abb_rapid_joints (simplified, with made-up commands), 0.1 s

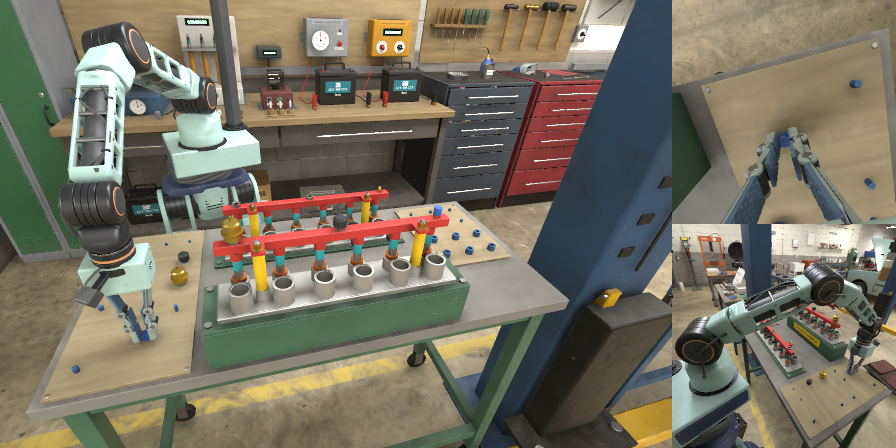R joints 32 60 15 67 -17 56 -1, 604 -259 26, -1 -1 -100, -25 -97 1, 15. Torso joints 420. Base. Camera 1176 -174 567, -72 43 -54, 50 87 3
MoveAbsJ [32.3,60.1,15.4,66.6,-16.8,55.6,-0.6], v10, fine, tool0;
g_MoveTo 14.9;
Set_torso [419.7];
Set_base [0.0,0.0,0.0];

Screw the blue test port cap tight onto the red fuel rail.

MoveAbsJ [32.4,55.8,17.0,72.0,-17.8,54.9,2.1], v300, fine, tool0;
g_MoveTo 9.4;
Set_base [0.0,0.1,0.0];
